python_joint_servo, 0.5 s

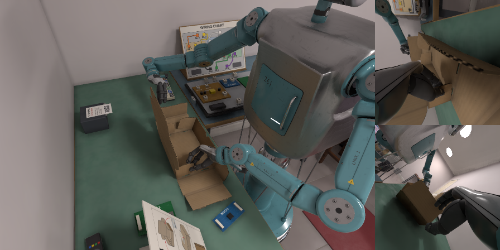R joints 34 41 -4 45 113 -107 -117, 440 -362 106, 19 65 -74, -10 76 64, 49, tips 15 16 125, 21 79 125, 4 81 125. L joints 42 32 -79 108 6 -36 -17, 439 2 44, 72 -5 -69, 6 100 -1, 0, tips 15 -41 124, 21 -52 126, 4 -52 124. Torso joints 330. Base. Camera 662 467 728, -29 -68 -67, -92 39 1
right.servo_j([0.595, 0.711, -0.078, 0.778, 1.965, -1.867, -2.044])
right.gripper.move(0.049)
right.move_thumb(0.015, 0.016, 0.125)
right.move_index(0.021, 0.079, 0.125)
right.move_middle(0.004, 0.081, 0.125)
left.servo_j([0.730, 0.556, -1.378, 1.892, 0.109, -0.635, -0.295])
left.gripper.move(0.000)
left.move_thumb(0.015, -0.041, 0.124)
left.move_index(0.021, -0.052, 0.126)
left.move_middle(0.004, -0.052, 0.124)
torso.move(0.330)
base.move(0.000, 0.000, 0.000)

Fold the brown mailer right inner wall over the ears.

right.servo_j([0.521, 0.640, -0.060, 0.939, 1.974, -1.786, -1.963])
right.gripper.move(0.052)
right.move_thumb(0.015, 0.013, 0.125)
right.move_index(0.021, 0.080, 0.125)
right.move_middle(0.004, 0.080, 0.125)
left.servo_j([0.731, 0.554, -1.382, 1.883, 0.115, -0.638, -0.297])
left.move_thumb(0.022, -0.072, 0.108)
left.move_index(0.019, -0.028, 0.113)
left.move_middle(0.004, -0.045, 0.121)
